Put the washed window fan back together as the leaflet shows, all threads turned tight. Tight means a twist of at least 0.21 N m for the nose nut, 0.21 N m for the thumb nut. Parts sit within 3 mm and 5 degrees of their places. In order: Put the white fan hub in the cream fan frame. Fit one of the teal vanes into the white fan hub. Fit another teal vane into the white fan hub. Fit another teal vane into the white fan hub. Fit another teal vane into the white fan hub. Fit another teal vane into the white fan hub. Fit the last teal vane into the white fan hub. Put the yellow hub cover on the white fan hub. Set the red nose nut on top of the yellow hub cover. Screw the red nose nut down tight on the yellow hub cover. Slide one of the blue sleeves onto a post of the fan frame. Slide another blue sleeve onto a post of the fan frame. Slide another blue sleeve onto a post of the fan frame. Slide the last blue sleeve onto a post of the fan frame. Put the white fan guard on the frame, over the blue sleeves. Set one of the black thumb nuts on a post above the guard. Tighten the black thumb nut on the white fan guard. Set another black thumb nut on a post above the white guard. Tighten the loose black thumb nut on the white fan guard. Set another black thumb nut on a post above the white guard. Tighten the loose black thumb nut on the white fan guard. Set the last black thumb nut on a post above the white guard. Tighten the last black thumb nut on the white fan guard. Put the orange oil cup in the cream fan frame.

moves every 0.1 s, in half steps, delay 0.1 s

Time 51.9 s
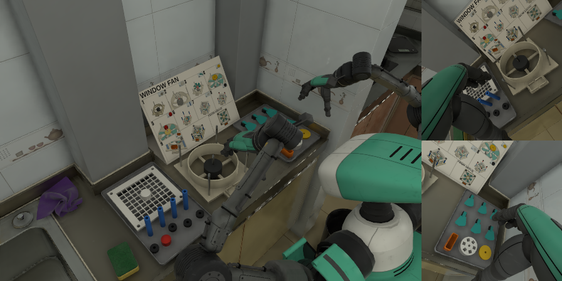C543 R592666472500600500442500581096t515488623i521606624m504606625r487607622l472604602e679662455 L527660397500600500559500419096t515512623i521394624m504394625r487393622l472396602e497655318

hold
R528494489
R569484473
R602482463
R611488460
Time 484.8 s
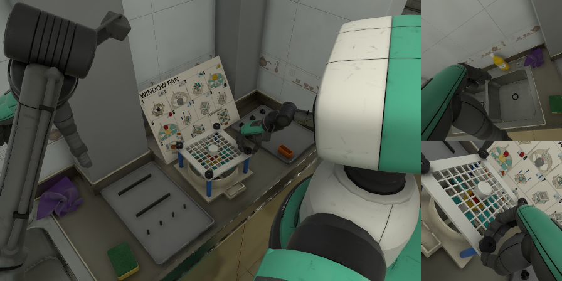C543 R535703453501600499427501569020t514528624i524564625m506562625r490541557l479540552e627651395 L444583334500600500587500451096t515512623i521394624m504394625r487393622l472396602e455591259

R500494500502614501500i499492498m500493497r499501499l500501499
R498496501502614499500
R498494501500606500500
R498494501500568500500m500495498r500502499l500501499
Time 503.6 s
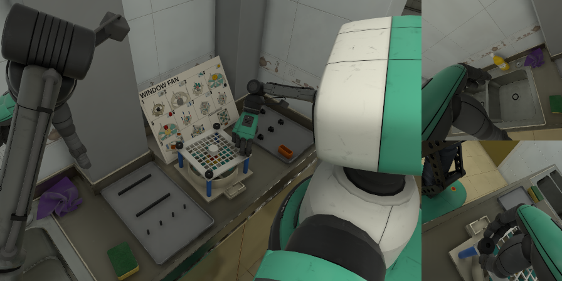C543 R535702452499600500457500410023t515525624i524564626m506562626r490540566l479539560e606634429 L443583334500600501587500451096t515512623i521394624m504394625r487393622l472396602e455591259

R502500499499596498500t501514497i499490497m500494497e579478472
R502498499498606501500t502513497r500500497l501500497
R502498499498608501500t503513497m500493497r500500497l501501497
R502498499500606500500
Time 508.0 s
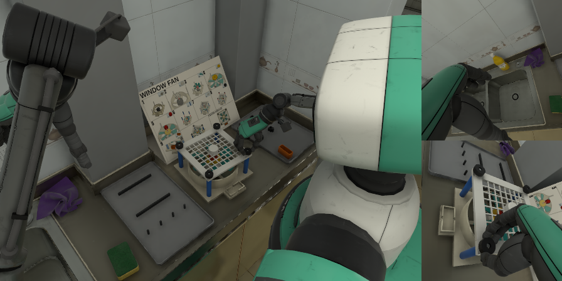C543 R535703453500600500400500492018t513528624i525561626m507561625r491540562l480539556e626632417 L443583334500600501587500451096t515512623i521394624m504394625r487393622l472396602e455591259

R501496498500568500500r499500497l500500498
R501496498501560502500
R499496498500558500500r500501497l500501498
R499496498500558500500
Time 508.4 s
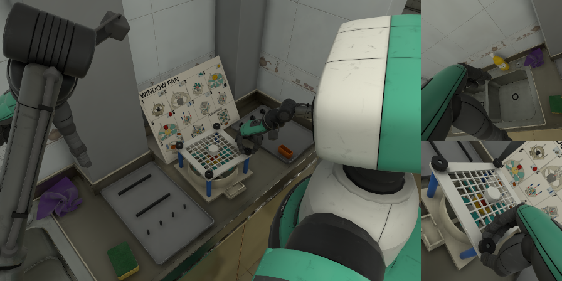C543 R535703453500600500408500539018t513528624i526560626m507561625r490540559l479539553e632635409 L443583334500600500587500451096t515512623i521394624m504394625r487393622l472396602e455591259

R499496498500558500500t508532488
R499496498500558500500r500501499l500501499
R499496498500558500500
R499496498502546499500
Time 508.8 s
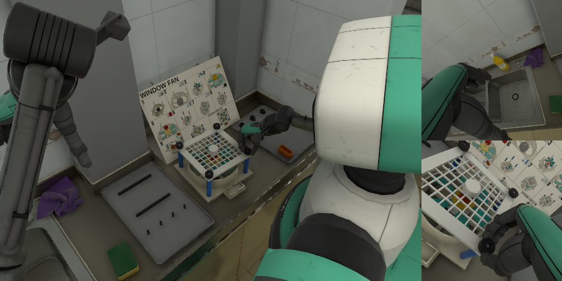C543 R535703453500600499432500574018t514527624i526560626m507561625r490541557l478541552e629647398 L443583334500600501587500451096t515512623i521394624m504394625r487393622l472396602e455591259

Rt508532487r500501499l500501499
R499494498500506500500
hold
hold
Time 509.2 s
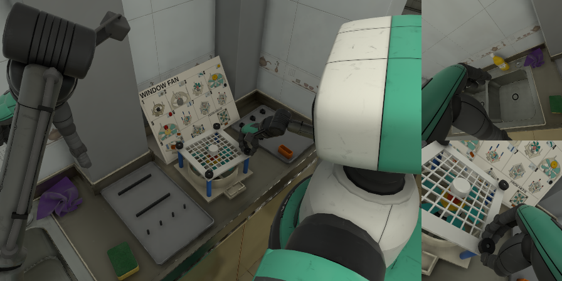C543 R535703453500600500444500583018t513528624i526560626m507561626r490542556l478542551e626653393 L443583334500600501587500451096t515512623i521394624m504394625r487393622l472396602e455591259

R499496498500514500500t509532487i494480492r499501499
R499496498500526500500
R500496500500532500500
R500496500500534500500
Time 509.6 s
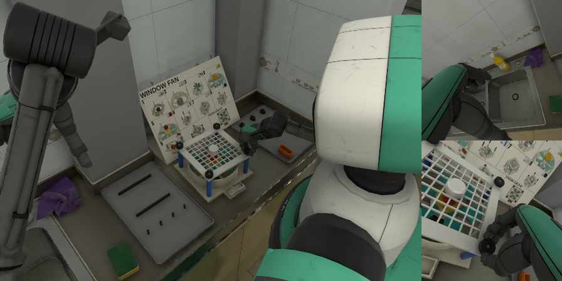C543 R535703453499600500457500590019t513527624i523561626m506561626r490543556l478542551e622657390 L443583334500600501587500451096t515512623i521394624m504394625r487393622l472396602e455591259

R502496499499534498500t510533487m499484492
R502496499499534498500
R502496499500532500500e472520492
R501496498500530500500
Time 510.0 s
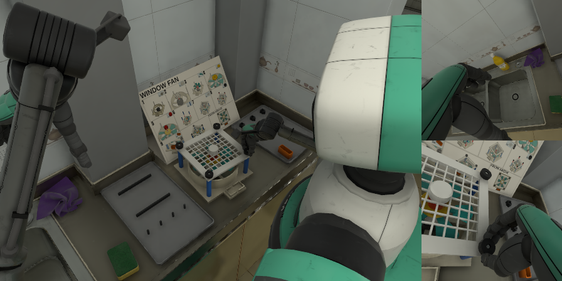C543 R535703453499600500479500598019t512527624i522561626m507561626r490543556l478542551e616662387 L443583334500600501587500451096t515512623i521394624m504394625r487393622l472396602e455591259

R501496498500520500500t513533486
R499496498
hold
hold
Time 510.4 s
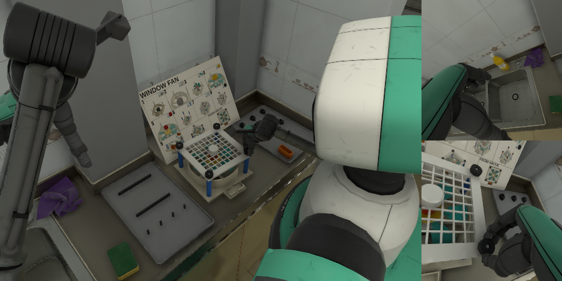C543 R535703453499600500488500599018t511527624i522561626m507560625r490543556l478542551e614663386 L444582334500600501587500451096t515512623i521394624m504394625r487393622l472396602e455591259

Rt511525492i499484494m499489495
Rt504509498i500494498m500496498
Rt500499500i499501500m500501500
Rt500499500i498502500m500501500
Rt501498500i499502500m500501500
Rt501498500i499502500m500502500
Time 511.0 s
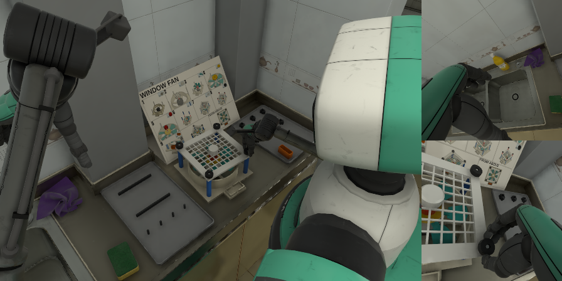C543 R535703452499600500488500599023t511525624i522564626m507563626r490543556l478542551e614663387 L443583334500600501587500451096t515512623i521394624m504394625r487393622l472396602e455591259

Rt501496499i500506499m500506499r500499501l500499501
R500500500t502495500i500508499m500509499r500499502
Rt503498500i501506499m500507499r500500505l501498505
Rt503501501m500503500r500499504l501499504
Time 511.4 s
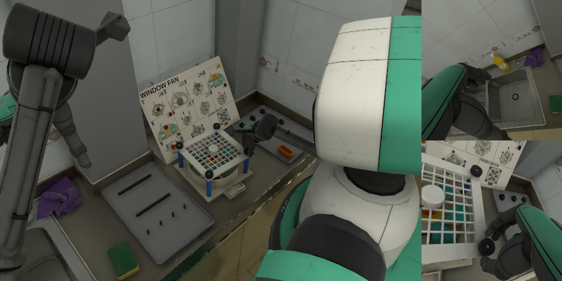C543 R535703452499600500488500599034t512521624i522570625m507570625r490542557l478541552e614663387 L443583334500600501587500451096t515512623i521394624m504394625r487393622l472396602e455591259

Ri501500500r500499507l501499506
Rm500499500
Rr500499504l501499504
Rr500500502l500500502
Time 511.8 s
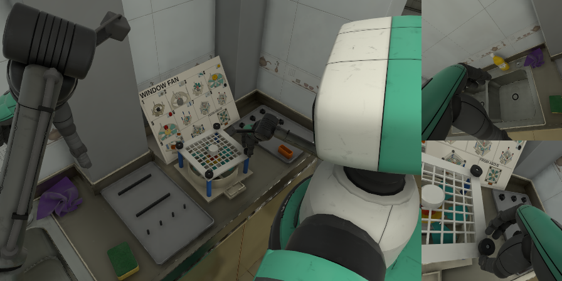C543 R535703452499600500488500599033t515522625i523571625m507571625r490540565l479539559e614663387 L443583334500600501587500451096t515512623i521394624m504394625r487393622l472396602e455591259

Rr500500501
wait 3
R502500499
hold
hold
R500500500
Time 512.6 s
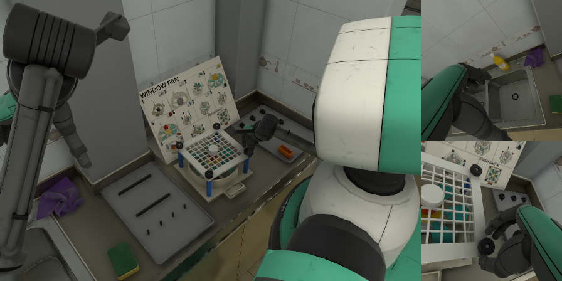C543 R535703452499600500488500599033t515522625i523571625m507571625r490541566l478539560e614663386 L443583334500600501587500451096t515512623i521394624m504394625r487393622l472396602e455591259

hold
Rt501504499i500499500
R501502498500502500500t501508499i500497500m499497500r500500498l501500498
Rt500502500i500499500m499500500r500499500l501500500
R501502498t500498500m500499500r500500501
R502500499500482500500
R500500500500450500500t500498500
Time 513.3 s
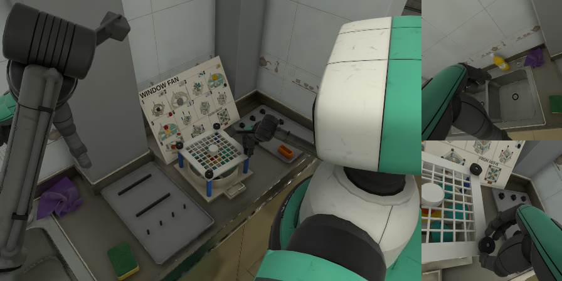C543 R535703452499600500487500599030t515525624i523570625m506570625r490540566l479539559e615663386 L443583334500600501587500451096t515512623i521394624m504394625r487393622l472396602e455591259

R500498500502424499500
R499498498502416499500
R499498498500434500500e550434550
R500498500501468502500
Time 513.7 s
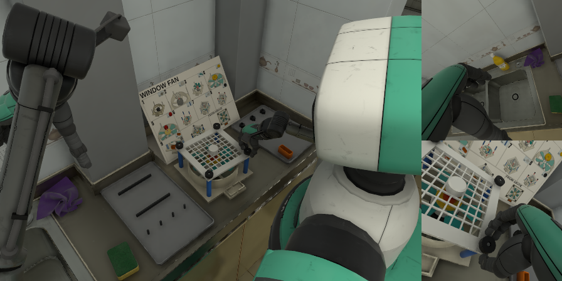C543 R535703452500600500440500580031t515523624i523570625m506569625r490540566l479539560e628650395 L444582334500600501587500451096t515512623i521394624m504394625r487393622l472396602e455591259

hold
hold
R500500500498500501500t500505500i500495500m500496500
R500500500
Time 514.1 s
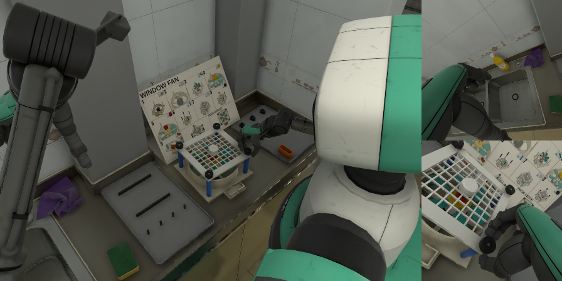C543 R535703452499600500434499575031t515523624i523570625m506569625r490540566l479539560e629649396 L443583334500600501587500451096t515512623i521394624m504394625r487393622l472396602e455591259

Ri500495500m500496500
Rt500504500i501500500m500501500
Rt500505499i500497499m500498499
Rt501517495i499491497m499492497r500500497l500500498
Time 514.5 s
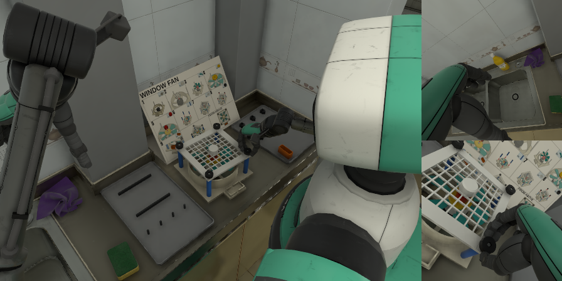C543 R535703452499600500434500575024t515528624i524566626m507567625r490540566l479539560e629649396 L443583334500600501587500451096t515512623i521394624m504394625r487393622l472396602e455591259

Rt503527489i498485495m499486494
Rt503529488i497484495m499485494r500500497l501500497
R500498500500506500500t502526490m500487495r500500497
R501498502500520500500t501519494i498488497m500490497l501501497
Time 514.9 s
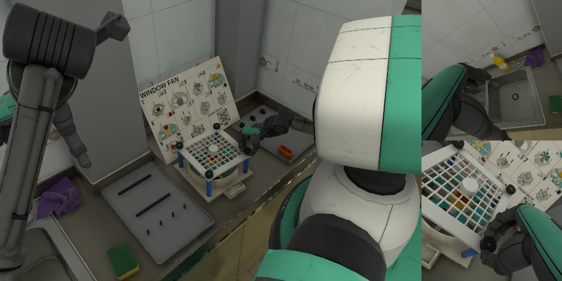C543 R535703452499600500434500575019t516531624i524565625m506565624r490540563l479539557e629649396 L443583334500600501587500451096t515512623i521394624m504394625r487393622l472396602e455591259

R501498502500530500500r500500497
R501498502500532500500t502521493r500500497l500500498
R501500502500534500500t503524491i497487496m500488496l500500498
R502500501499534498500t505527489i497486495m500487494r500501497l500500498
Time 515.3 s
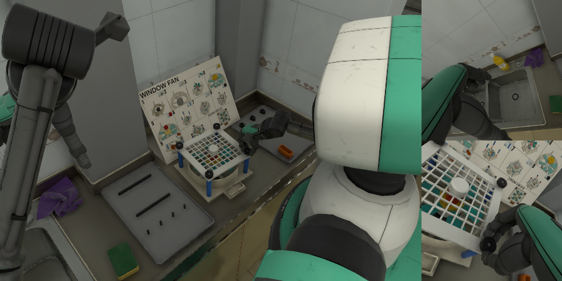C543 R535703452499600500453500589019t512530624i524563625m506565625r490540559l479540554e623656391 L443583334500600501587500451096t515512623i521394624m504394625r487393622l472396602e455591259

R502500501499534498500t507530488i497486495m499486494l500501498
R503500503499534498500t509529488r500501498l500501498
R505500503500534500500i497486495m499485494r500501498
R505500503502534499500t512529488l500501499e472520492
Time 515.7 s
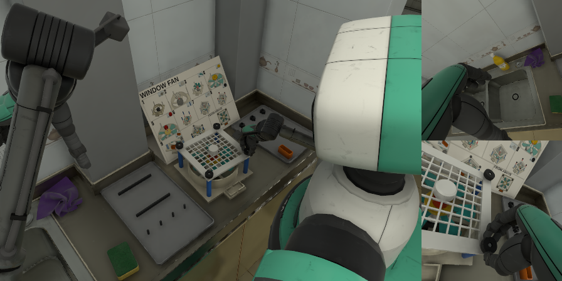C543 R534703452499600500473500596018t509531623i524562625m506565625r490541557l478541552e619660388 L443583334500600501587500451096t515512623i521394624m504394625r487393622l472396602e455591259

R505500503499528498500
Rt514529488m499485493r499502499
hold
hold
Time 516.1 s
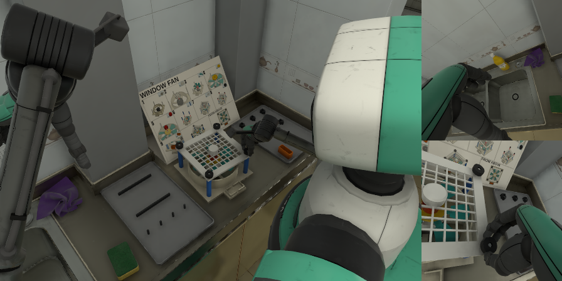C543 R534703452499600500487500599017t509531623i524562625m506565625r490543556l478542551e614663386 L443583334500600501587500451096t515512623i521394624m504394625r487393622l472396602e455591259

Rt512523492i497489496m500488495
Rt504508498i499496499m500496499r500499500
Rt500499500i500501500m500501500
R507500502t500499500i500501500
Rt501499500i500502500m500502500
Rt500498500i499501500m500503500
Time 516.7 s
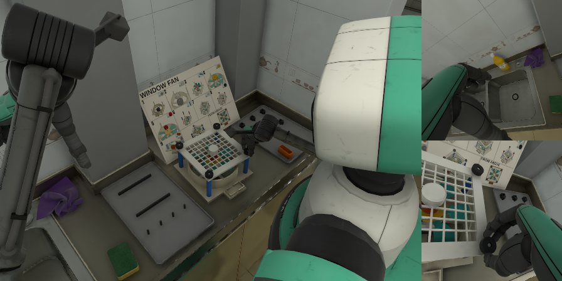C543 R535703452500600500488500599022t509528624i525565625m506566625r490542556l478542551e614663386 L443583334500600501587500451096t515512623i521394624m504394625r487393622l472396602e455591259

Rt501494500i499505500m500506500r500500501l500499501
Rt503494500i499505499m500504500r500500504
Rt505496501i499505500m500501500r500499504l501498505
Ri500502500r500498507l501499503
